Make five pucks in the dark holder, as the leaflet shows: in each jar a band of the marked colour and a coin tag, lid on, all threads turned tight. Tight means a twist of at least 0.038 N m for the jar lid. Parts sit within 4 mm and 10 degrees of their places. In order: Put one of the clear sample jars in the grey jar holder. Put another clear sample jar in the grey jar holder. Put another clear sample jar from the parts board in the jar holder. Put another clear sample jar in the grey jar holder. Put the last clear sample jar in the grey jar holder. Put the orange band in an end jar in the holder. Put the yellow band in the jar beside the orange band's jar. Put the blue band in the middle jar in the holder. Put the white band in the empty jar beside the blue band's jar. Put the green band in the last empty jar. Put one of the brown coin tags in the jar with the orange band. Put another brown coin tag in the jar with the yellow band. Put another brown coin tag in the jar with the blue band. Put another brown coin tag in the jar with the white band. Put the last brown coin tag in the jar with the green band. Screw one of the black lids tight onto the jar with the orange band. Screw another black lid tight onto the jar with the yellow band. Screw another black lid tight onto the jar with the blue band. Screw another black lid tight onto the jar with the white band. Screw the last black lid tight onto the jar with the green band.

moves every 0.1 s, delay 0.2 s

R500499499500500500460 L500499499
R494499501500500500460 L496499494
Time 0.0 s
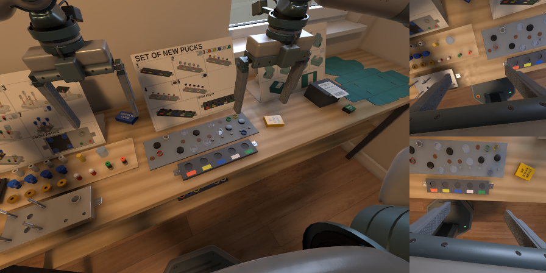C550 R534580340500600500595500531128e617526330 L435580325500600500595500531128e363525281

R486499504500499500460 L490499487
R472499509500498500460 L481499476
R459499514500497500460 L471500465
R448500518500496500486 L464500456
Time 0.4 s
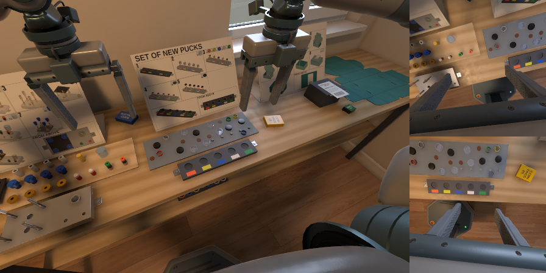C550 R532580341500600500595500532066e615526331 L433580323500600500595500531128e362526280

R442501521501495500500e444492529 L459500449
R445512520501495500500e448498526 L458499446
R453528517501495500500e456508523 L457499446
R466544512501496501500e469520519 L459499447
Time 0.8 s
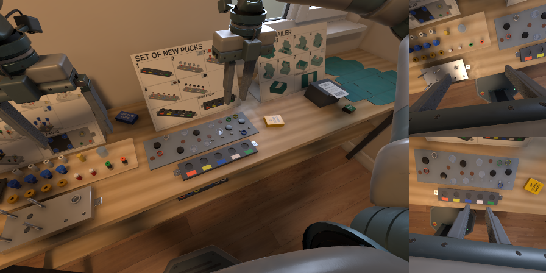C550 R517580346500600499593500536037e601524340 L423580310500600500595500531128e352527267

R479553507501497501500e481527515 L461499450
R490551503e491527510 L467499456
R496543501 L473499464
R499528500 L482499475
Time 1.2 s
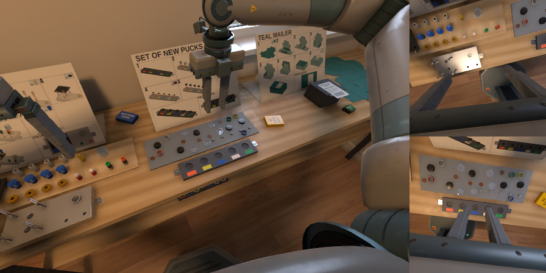C550 R504592351501600500592500540037e589528347 L410580293501600501595499531128e341531246

R500515500 L491499486
hold
hold
hold
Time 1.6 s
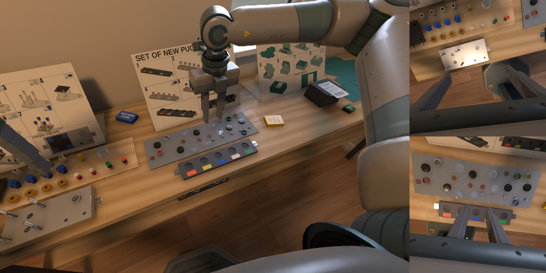C550 R502604351500600500591500541037e587534349 L402580283501600500595499531128e337534233

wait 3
R501498499 L501499499
R502498499 L501498499
hold
hold
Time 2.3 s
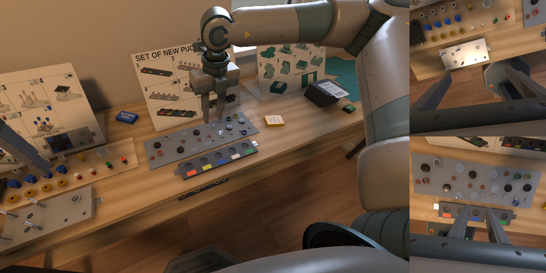C550 R502604351500600500591500541037e588534348 L402580283500600500595500531128e337534233

hold
R495502500499504500500 L501499499
R490506501499510500500
R489519501499518500500
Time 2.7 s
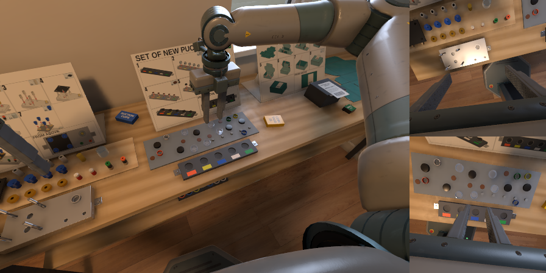C550 R503604351500600500591500541037e588534348 L402579283500600500595500531128e337533233

R491532501500525500500
R495544500500528500500
R498550499500528500500e495523505
R499548499500520500500e496523504
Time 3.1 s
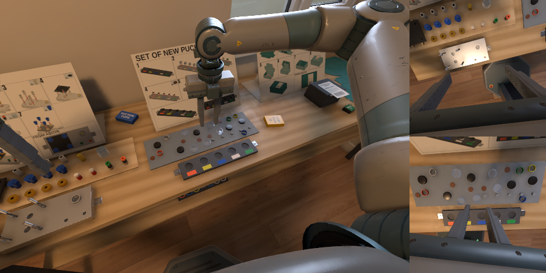C550 R499611352500600499598500520037e584537350 L402579283500600500595500531128e337533233

R500542499 Le500500501
R500532499
R500523499
R501513499501500501500
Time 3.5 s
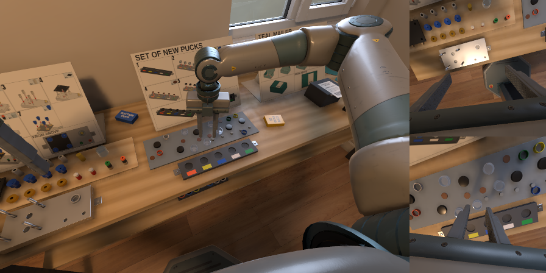C550 R499627352501600499600499498037e582544351 L402579283500600500595500531128e337533233

R501506499
R501501499
hold
hold
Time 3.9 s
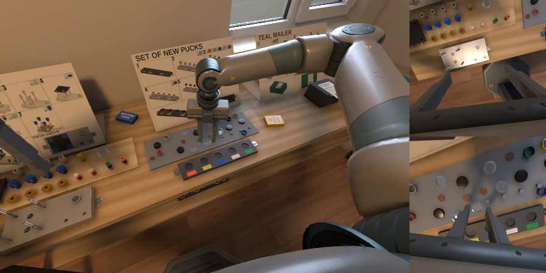C550 R499632352500600500600500498037e582548352 L402579283500600500595500531128e337533233

R500504500
R500509500
R500512500
R500511499
R500507499
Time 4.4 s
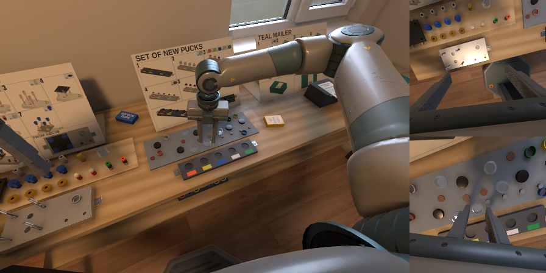C550 R498633352500600500600500498037e582549352 L402579283500600500595500531128e337533233

hold
hold
hold
R501500499500500500480
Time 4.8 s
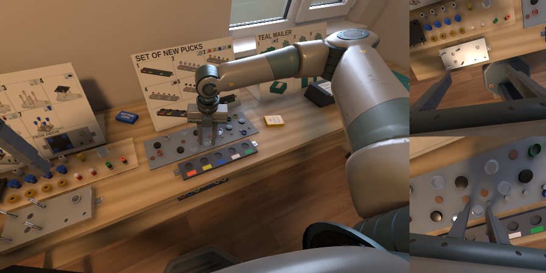C550 R498636352500600500600500498037e582551352 L402579283500600500595500531128e337533233

hold
hold
hold
hold
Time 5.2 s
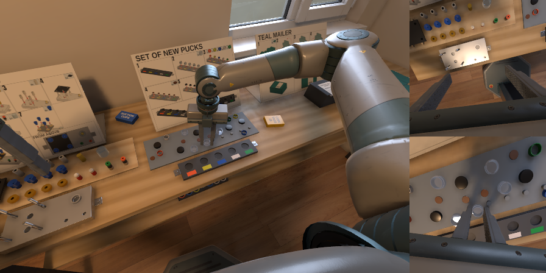C550 R498637352500600500600500498026e582551352 L402579283500600500595500531128e337533233

hold
R500489499
R499479497
R491472484
R482472468
R473480454
R468490446
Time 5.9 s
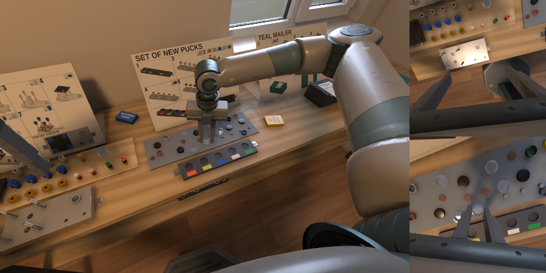C550 R497631350500600500600500498026e581548352 L402579283500600500595500531128e337533233

R469503447
R473512453
R481518467e467511504
R490520481
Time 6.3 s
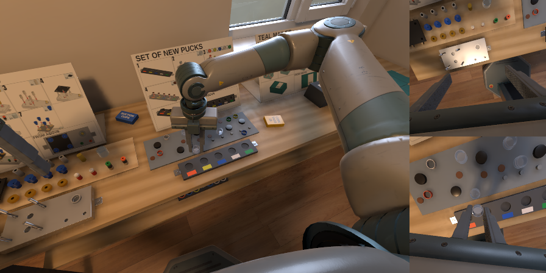C550 R488627334500600500600500498026e569546354 L402579283500600500595500531128e337533233

R496514491
hold
hold
R501500499
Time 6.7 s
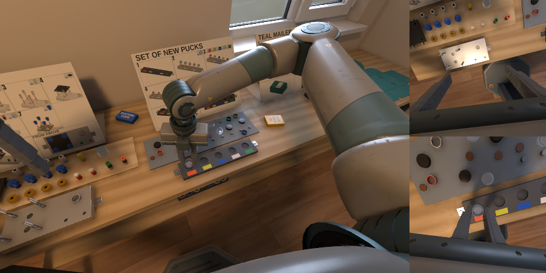C550 R483633326500600500600500498026e561549355 L402579283500600500595500531128e337533233

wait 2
R501501500
R501503500
R501504500
R501504500
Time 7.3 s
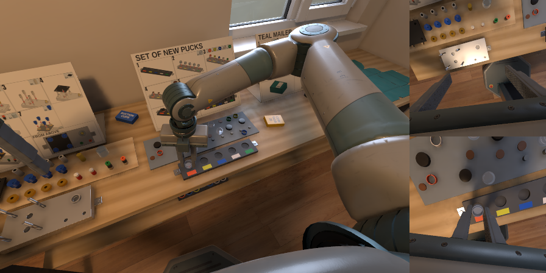C550 R482633325500600500600500498026e560549355 L402579283500600500595500531128e337533233

hold
R501501499
hold
hold
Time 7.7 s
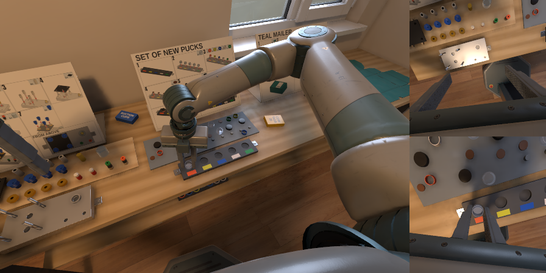C550 R482635326500600500600500498026e560550356 L402579283500600500595500531128e337533233

hold
R501501500
R501503500
hold
R501501499500501500510
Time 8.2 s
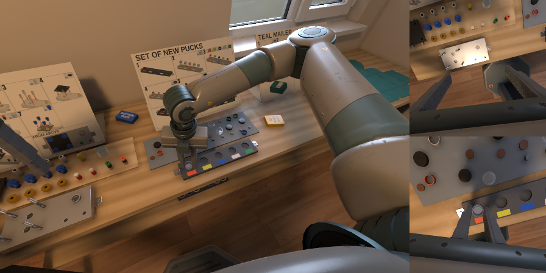C550 R482635326500600500600500498026e560551356 L402579283500600500595500531128e337533233

R501500499500501500509
hold
hold
hold
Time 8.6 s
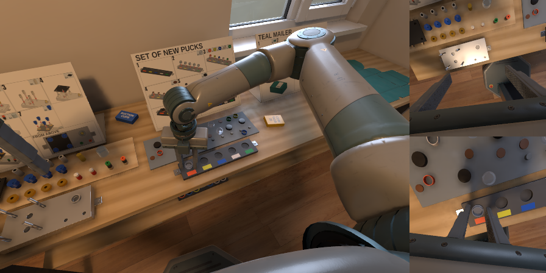C550 R483636326500600500600500497035e560551356 L402579283500600500595500531128e337533233

hold
R501490500
R502482503501500500500
R505477517
R508479532
R510486543
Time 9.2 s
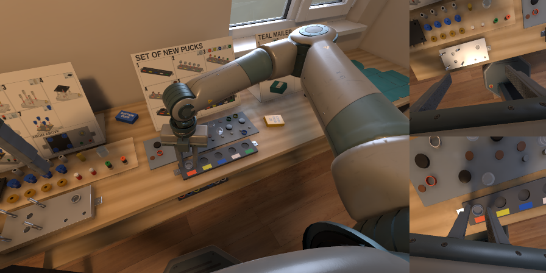C550 R483633326500600500600500497035e560550355 L402579283500600500595500531128e337533233

R511495545
R509504536
R506510523e506504499
R503509511 Le500498500
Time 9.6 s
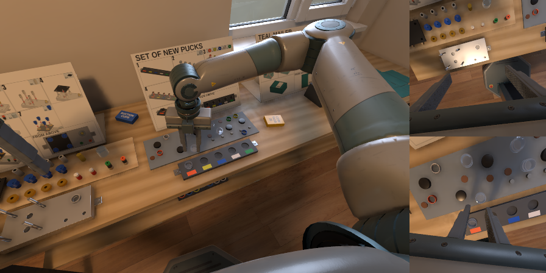C550 R485629338500600500600500497035e567547355 L402579283500600500595500531128e337533233

hold
R501500501
hold
hold
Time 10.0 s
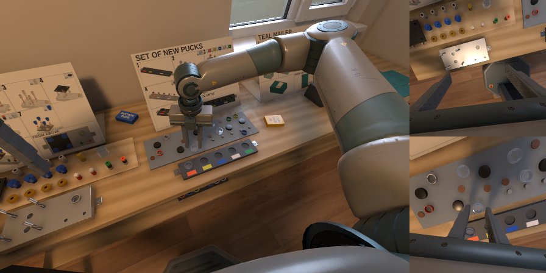C550 R486632344500600500600500497035e569547354 L402579283500600500595500531128e337533233

hold
R501505499
R501510499
R501513499
R501511500
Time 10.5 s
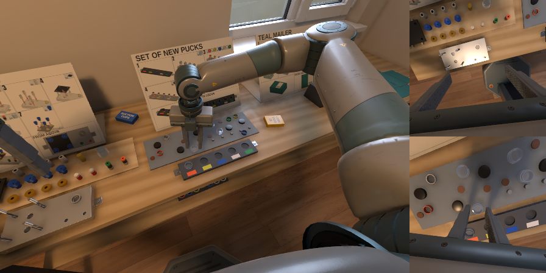C550 R486633344500600500600500497035e569548355 L402579283500600500595500531128e337533233

R501507500
hold
hold
hold
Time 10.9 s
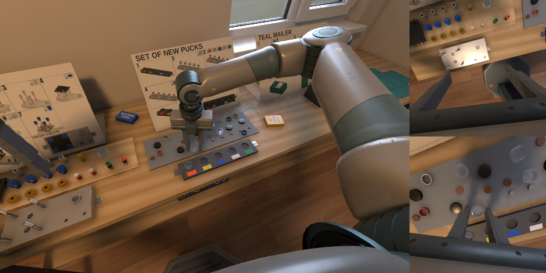C550 R486637345500600500600500497035e569550355 L402579283500600500595500531128e337533233

R501500499500500500482
hold
hold
hold
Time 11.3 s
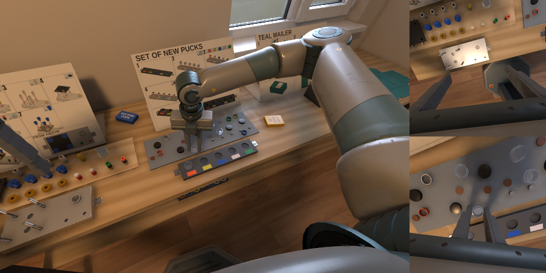C550 R486637345500600500600500497027e569551355 L402579283500600500595500531128e337533233

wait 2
R501490499
R503481496
R510472486
R519473475
R524486468
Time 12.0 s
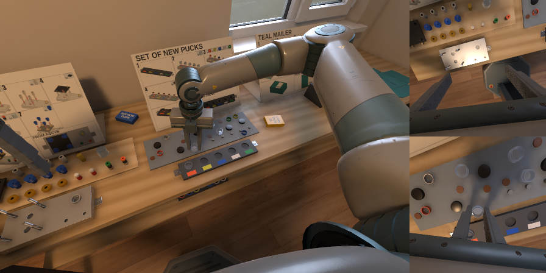C550 R487633344500600500600500497027e569549354 L402579283500600500595500531128e337533233

R525503467
R518515475
R511519485
R505514494
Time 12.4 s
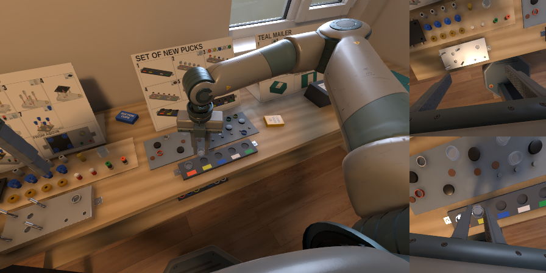C550 R494630334500600501600500497027e575546354 L402579283500600500595500531128e337533233

hold
R501502499
hold
hold
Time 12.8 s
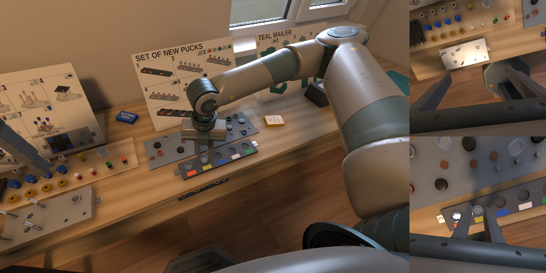C550 R496634332500600500600500497027e576550353 L402579283500600500595500531128e337533233

R501501499
R500502499
R500503499
R500503499
R501503500
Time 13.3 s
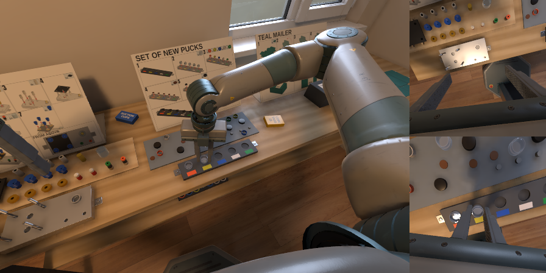C550 R496635332500600500600500497027e576550353 L402579283500600500595500531128e337533233

hold
hold
R501499499
hold
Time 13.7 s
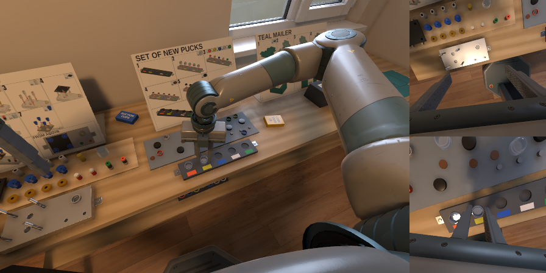C550 R496636332500600500600500497027e576551353 L402579283500600500595500531128e337533233

hold
R501501499
R501503500
hold
R501501500500500500510
R501500499500500500508
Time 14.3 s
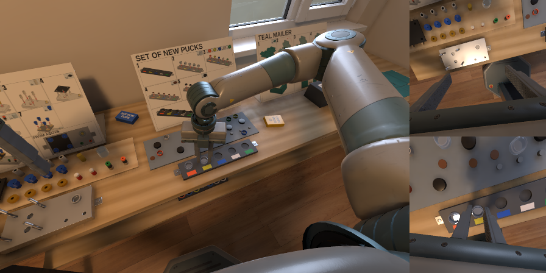C550 R496637332500600500600500497027e576551353 L402579283500600500595500531128e337533233

hold
hold
hold
hold
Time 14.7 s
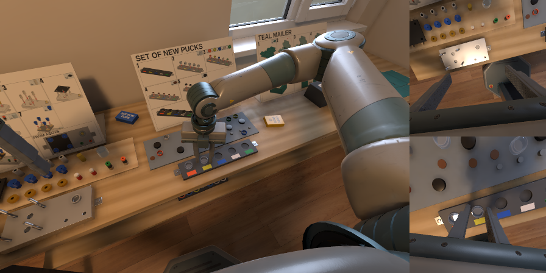C550 R496637332500600500600500497035e576552353 L402579283500600500595500531128e337533233

hold
R500491500
R499482502
R492476513
R485477526500500501503e492484501
R477484539
R472491549
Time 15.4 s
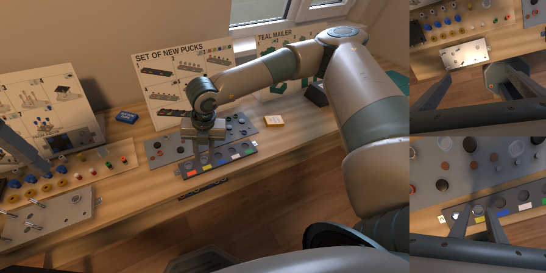C550 R495634332500600500600500497035e576549353 L402579283500600500595500531128e337533233

R469497553
R469499553
R472500549
R476502543
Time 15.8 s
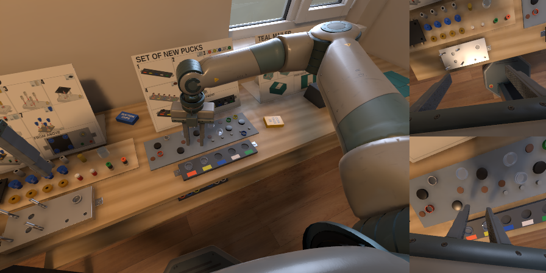C550 R487630346500600500600500497038e570548354 L402580283500600500595500531128e337533233

R483507531
R489511519
R496509509
hold
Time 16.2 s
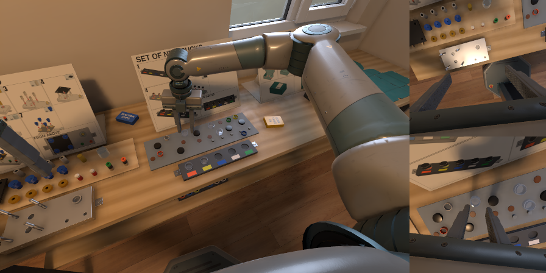C550 R477631363500600499600500497038e561550355 L402580283500600500595500531128e337533233

R500501500501500500500
hold
hold
hold
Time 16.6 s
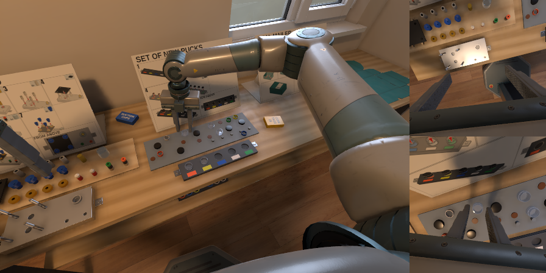C550 R475633365500600500600500497038e559551356 L402580283500600500595500531128e337533232

R501504500
R501509499
R501513499
R501512499
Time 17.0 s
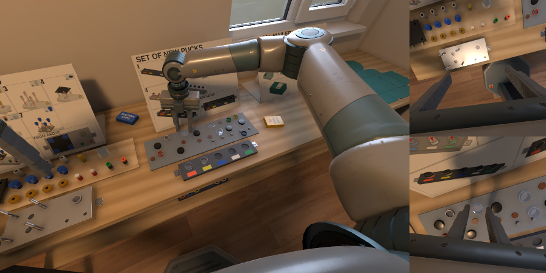C550 R475633365500600500600500497038e559551356 L402580283500600500595500531128e337533232

hold
hold
hold
R502500499500500500479
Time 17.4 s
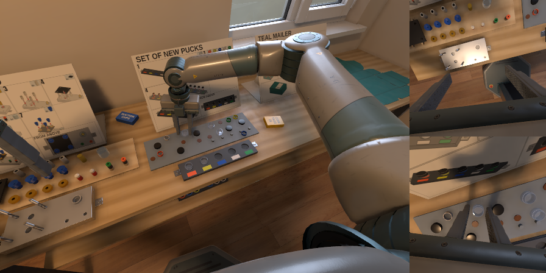C550 R475637365500600500600500497038e558554356 L402580283500600500595500531128e337533232

hold
hold
R501499500
hold
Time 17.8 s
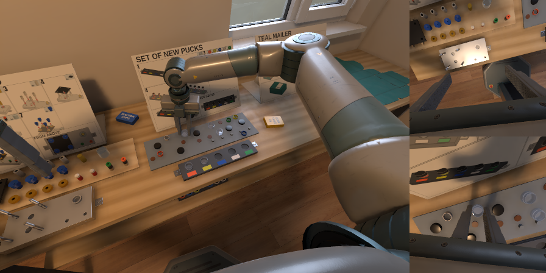C550 R475638365500600500600500497027e558554356 L402580283500600500595500531128e337533233

hold
R502489498e500492500 Le501501502
R505479495e505485499
R516472486
R530472475
R542479464
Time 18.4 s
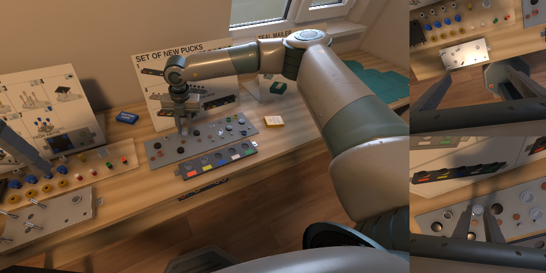C550 R476634365500600500600500497027e559551355 L402580283500600500595500531128e337533232

R550489458
R554497454
R555501454
R551507457e545503488
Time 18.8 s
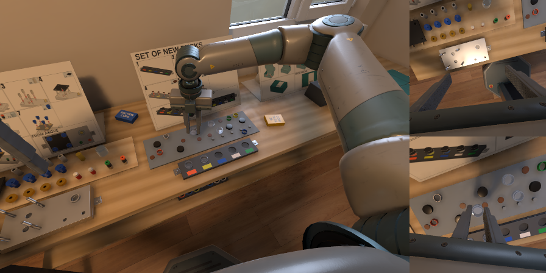C550 R488625355500600501600500497027e572544354 L402578283500600500595500531128e337532233

R544513463e536505489
R530518474e524510492
R517521484e514515496
R507515493e504511499
